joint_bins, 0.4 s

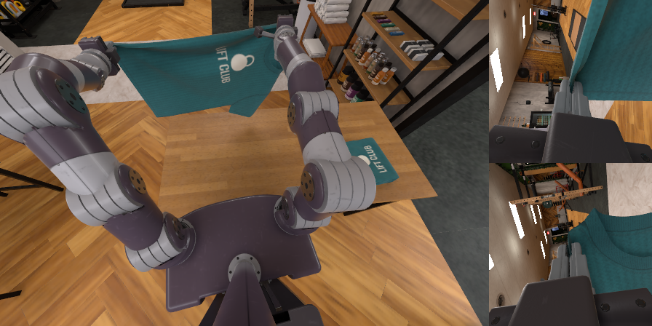R joints 8 2 74 24 88 -9 1, 710 -310 545, 95 -28 -16, -17 0 -99, 6. L joints 16 32 -4 92 -40 -24 -56, 707 315 540, 98 1 -18, -18 0 -98, 4. Torso joints 826. Base. Camera 6 -12 862, 44 -10 -89, -21 -98 0

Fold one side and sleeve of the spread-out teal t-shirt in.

128 127 128 128 128 128 128 19 128 128 128 128 128 128 128 2 128 131 141 108
